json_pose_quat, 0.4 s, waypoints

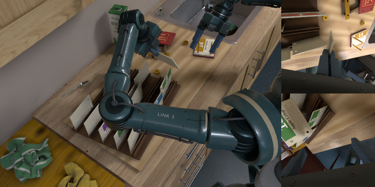R 442 65 205, -15 56 -82, 1 -82 -57, 101. L 506 229 210, 13 -43 -90, 35 -82 44, 2. Base. Camera -187 559 878, 61 -22 -76, -43 -90 -8
{"right": {"position": [0.442, 0.065, 0.205], "rotation": [0.296, -0.952, -0.027, 0.070], "gripper": 0.101}, "left": {"position": [0.506, 0.229, 0.210], "rotation": [0.228, 0.955, 0.189, 0.022], "gripper": 0.002}, "base": [0.000, 0.000, 0.000]}

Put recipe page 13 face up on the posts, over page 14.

{"right": {"position": [0.421, 0.091, 0.211], "rotation": [0.365, -0.923, -0.107, 0.056]}, "left": {"position": [0.459, 0.157, 0.216], "rotation": [0.356, 0.924, 0.128, 0.046], "gripper": 0.000}}
